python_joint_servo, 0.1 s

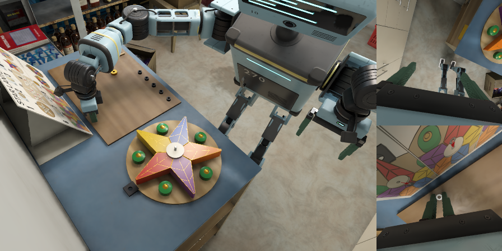R joints 124 51 -95 67 -87 87 -130, 615 -434 20, 0 0 -100, -56 -83 0, 14. L joints 157 57 -90 122 -58 104 -111, 376 252 238, 0 0 -100, 0 -100 0, 110. Torso joints 327. Base. Camera 934 151 784, -53 -30 -79, -59 80 9
right.servo_j([2.166, 0.882, -1.664, 1.164, -1.526, 1.512, -2.270])
right.gripper.move(0.014)
left.servo_j([2.742, 1.001, -1.572, 2.129, -1.013, 1.816, -1.943])
left.gripper.move(0.110)
torso.move(0.327)
base.move(0.000, 0.000, 0.000)

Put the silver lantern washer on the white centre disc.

right.servo_j([2.162, 0.881, -1.665, 1.161, -1.526, 1.509, -2.271])
right.gripper.move(0.000)
left.servo_j([2.741, 1.000, -1.572, 2.127, -1.013, 1.816, -1.943])
